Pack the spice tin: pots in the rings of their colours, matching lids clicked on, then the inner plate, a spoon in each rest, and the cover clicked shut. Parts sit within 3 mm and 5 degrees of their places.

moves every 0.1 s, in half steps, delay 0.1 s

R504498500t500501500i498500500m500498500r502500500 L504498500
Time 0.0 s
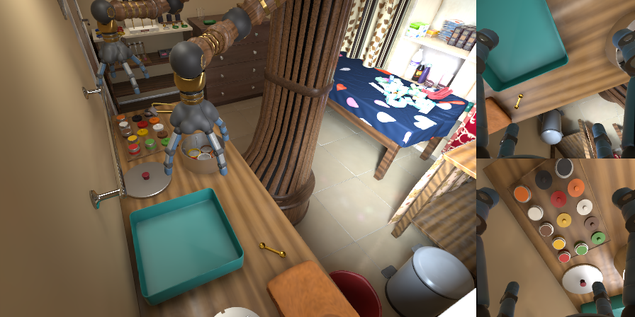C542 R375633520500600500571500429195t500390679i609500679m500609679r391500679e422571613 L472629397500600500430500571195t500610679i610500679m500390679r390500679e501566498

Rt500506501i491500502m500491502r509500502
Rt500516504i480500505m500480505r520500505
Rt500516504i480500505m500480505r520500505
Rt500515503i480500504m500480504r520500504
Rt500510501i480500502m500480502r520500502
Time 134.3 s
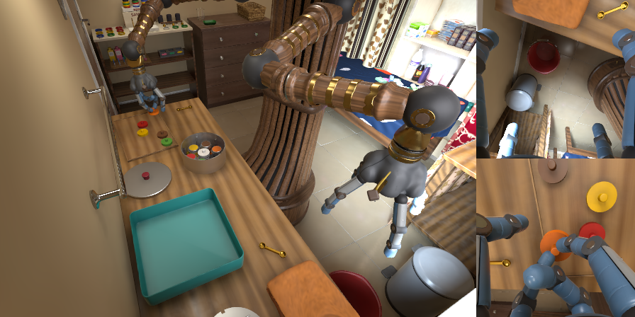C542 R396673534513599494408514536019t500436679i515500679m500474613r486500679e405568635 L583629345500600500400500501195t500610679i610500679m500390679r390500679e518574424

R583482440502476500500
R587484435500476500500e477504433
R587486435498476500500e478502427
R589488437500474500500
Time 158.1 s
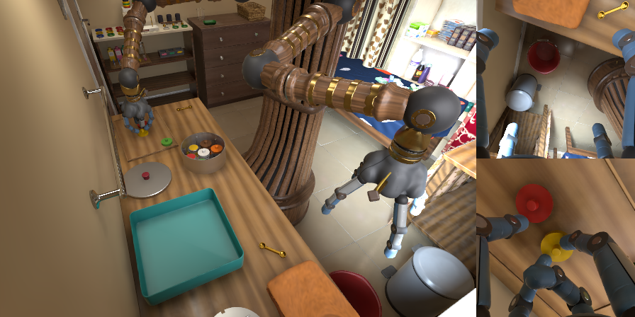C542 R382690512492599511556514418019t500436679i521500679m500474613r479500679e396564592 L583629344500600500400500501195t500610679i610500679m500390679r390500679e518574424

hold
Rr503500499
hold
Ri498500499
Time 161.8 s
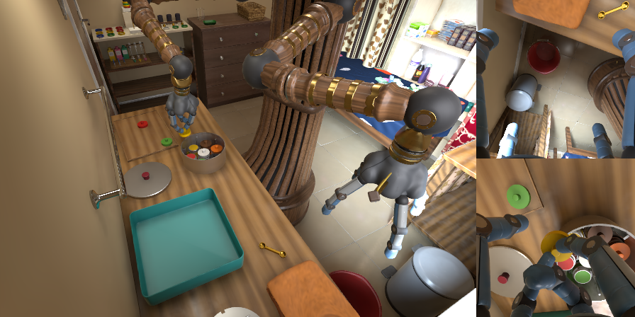C542 R447665477489599508581513443019t500436679i514499678m500474613r485501679e402554550 L584630344500600500400500501195t500610679i610500679m500390679r390500679e518574424

R523516490
R510512497
R502504502498500498500
hold
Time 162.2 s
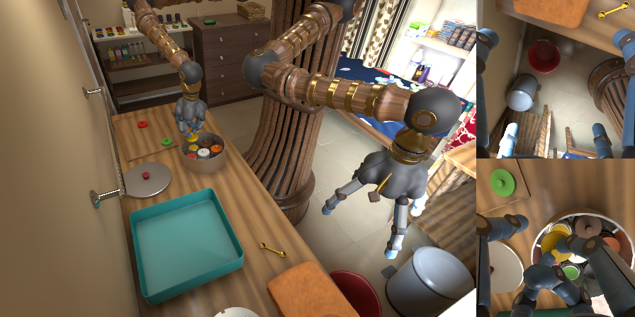C542 R452668474489599508583514445019t500436679i514499678m500474613r485501679e404556547 L584630344500600500400500501195t500610679i610500679m500390679r390500679e518574424

hold
R502498502
hold
R502506502498500502500
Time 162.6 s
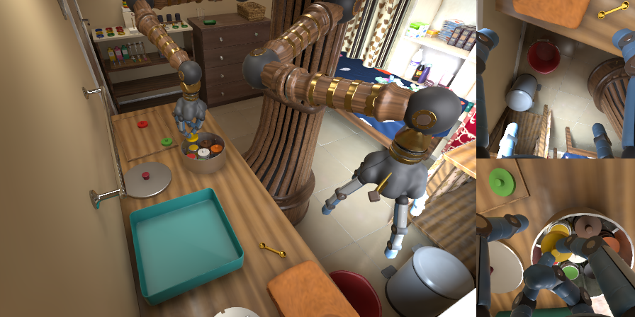C542 R452668475489599507583513445019t500436679i514499678m500474613r485501679e404556547 L584629344500600500400500501195t500610679i610500679m500390679r390500679e518574424

R502522504495500506500
R501538506493500505500
R503552506493500505500e505530494
R502554504e507532491
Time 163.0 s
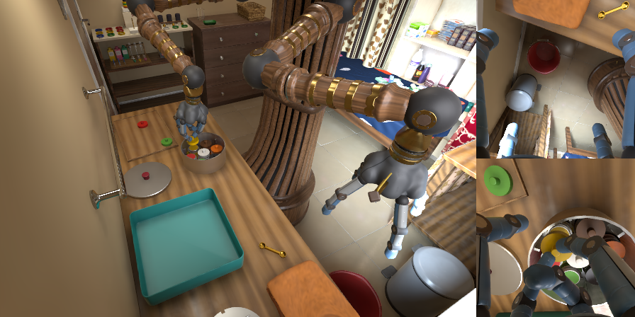C542 R452676475486599504582514445019t500436679i514499678m500474613r485501679e404561547 L584629344500600500400500501195t500610679i610500679m500390679r390500679e518574424

R500546504498500502500e507530493
R502532502
R500522502
R500516502
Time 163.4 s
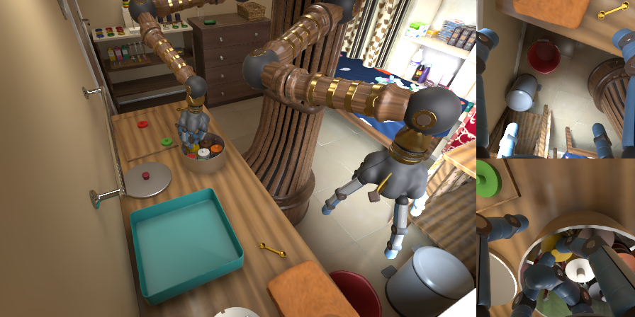C542 R452684475485599503582514444019t500436679i514499678m500474613r485500679e405566546 L584629344500600500400500501195t500610679i610500679m500390679r390500679e518574424

R500516504i501501501r501499500
R500518504i502503502
R498518504i502505503
R498512504i501507502
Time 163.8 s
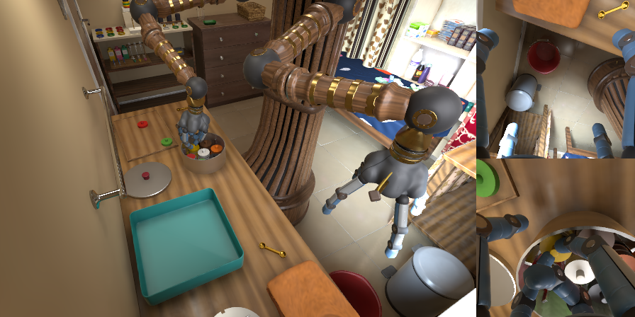C542 R452685475485599503582514444019t500436679i514498677m500474613r485499679e406566546 L584629344500600500400500501195t500610679i610500679m500390679r390500679e518574424

R498502504i500508502r502501501
R498498502i502509502r503501500
R502498502
hold
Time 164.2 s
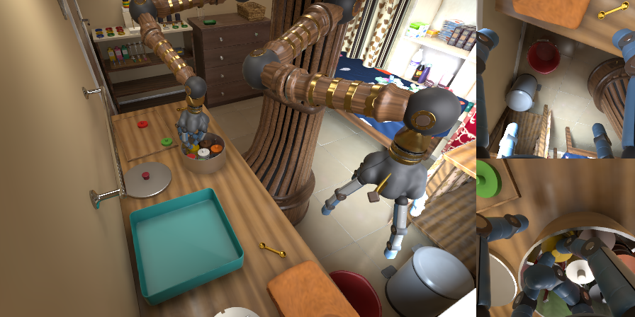C542 R451684475485599503582514444019t500436679i514502679m500474613r485501680e405566546 L583630344500600500400500501195t500610679i610500679m500390679r390500679e518574424

Ri501497500r501498498
Ri502495499r500496498
Ri508498501r492498501
Ri508502500r492501500
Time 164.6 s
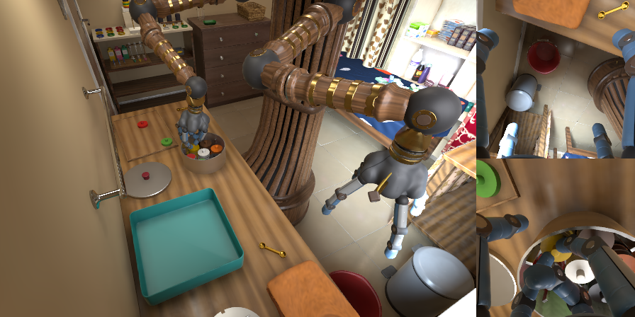C542 R452684475485599503582514444019t500436679i516498678m500474613r483499679e405566546 L584629344500600500400500501195t500610679i610500679m500390679r390500679e518574424

Ri508506500r492503501
Ri508508500r499502501
Ri510508501r502501501
Ri508505503
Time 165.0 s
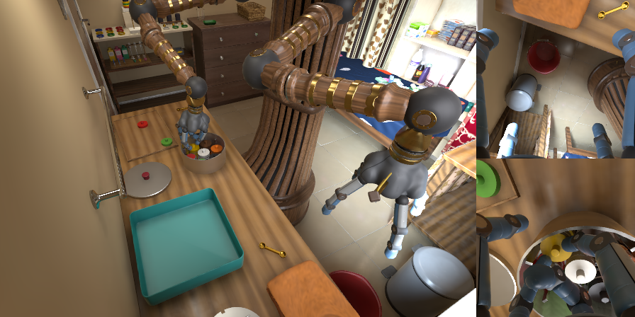C542 R452684475485599503582514444019t500436679i524506678m500474613r477501681e405566546 L584629344500600500400500501195t500610679i610500679m500390679r390500679e518574424

R500500502i504499503r505501499
Ri495493501r506501499
Ri492488500r503500499
Ri492487500r499500500
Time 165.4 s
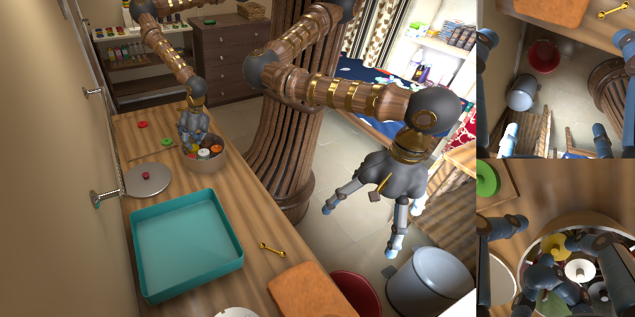C542 R452684475485599503582514444019t500436679i522502679m500474613r482502680e405566546 L584629344500600500400500501195t500610679i610500679m500390679r390500679e518574424

Ri492488499
Ri496495500
Ri501504500
Ri505509501r497499501
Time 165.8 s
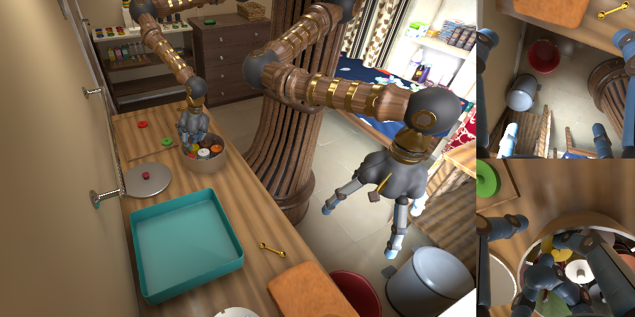C542 R452684475485599503582514444019t500436679i516492679m500474613r481502680e405566546 L584629344500600500400500501195t500610679i610500679m500390679r390500679e518574424

Ri505508500r496499501
R500500504i506506501r495499502
Ri508508501
Ri509508501r498499501
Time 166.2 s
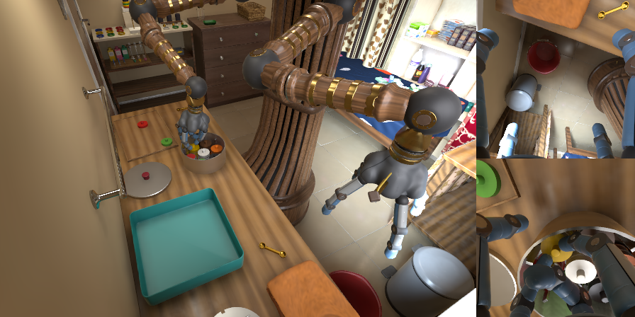C542 R452684475485599503582514444019t500436679i520502678m500474613r478501681e405566546 L584629344500600500400500501195t500610679i610500679m500390679r390500679e518574424

Ri510507502r500499501
Ri508503503r501500500
R500498502i504497504r503500500
R500484502i497492502r503500499
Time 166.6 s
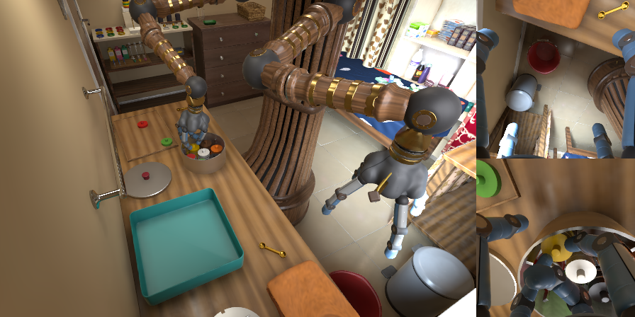C542 R452684475485599503582514444019t500436679i525507679m500474613r479501681e405566546 L584629344500600500400500501195t500610679i610500679m500390679r390500679e518574424

R500466504i493488500e496476502
R495448506i493493498r499500499e493464505
R491442509i498500499r498499499e488458515
R476450522500498498500i501503499r497499499
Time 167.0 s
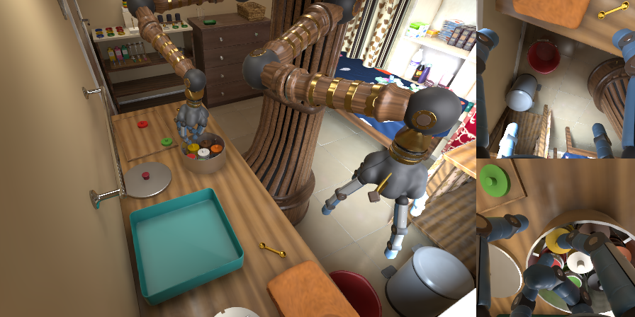C542 R451674476485599502582514444019t500436679i520497679m500474613r480501680e404559548 L584630344500600500400500501195t500610679i610500679m500390679r390500679e518574424

R458462534502496498500i502503499
R435476547
R423488558502496498500e476478578
R415496563502494498500e477474580
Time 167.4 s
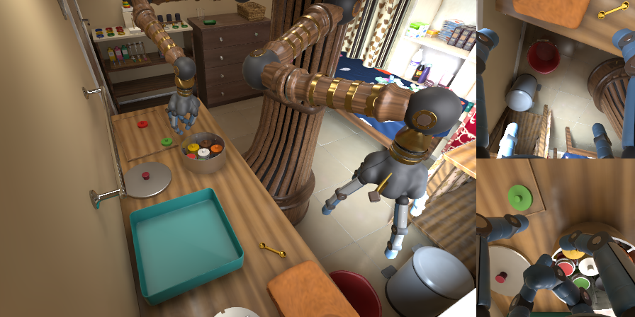C542 R438668485486599503584513447019t500436679i522500678m500474613r478500679e398552563 L584629344500600500400500501195t500610679i610500679m500390679r390500679e518574424

R415502565e484480577
R417504564502496500500e485486581
R415504563502494500500e490486577
R415506563e495488570
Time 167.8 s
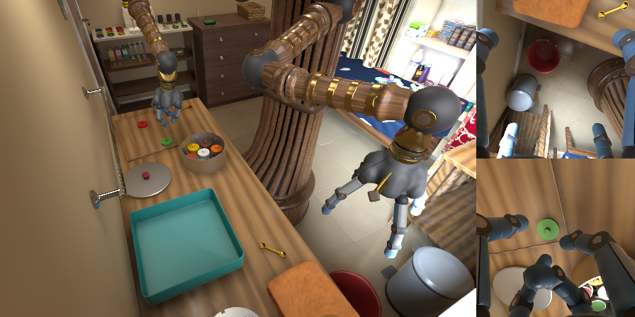C542 R419669499487599504586514451019t500436679i522500678m500474613r478500679e395547581 L584629344500600500400500501195t500610679i610500679m500390679r390500679e518574424

R417506564502496500500e497488566
R417506564502496500500e499490562
R417508564500496498500e501494562
R417510564502496500500e502496555
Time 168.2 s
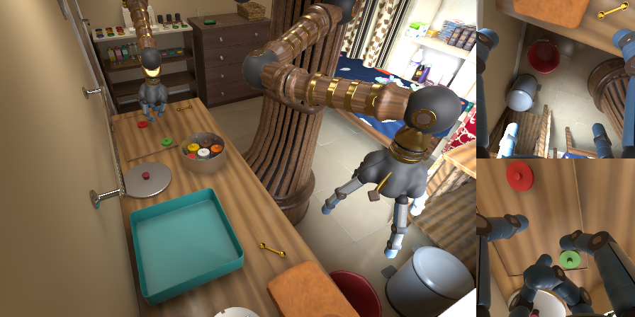C542 R400671513488599504588513454019t500436679i522500678m500474613r478500679e395544597 L584629344500600500400500501195t500610679i610500679m500390679r390500679e518574424

R417512562502494500500e503496545
R419520560
R426526556502496500500
R445536544
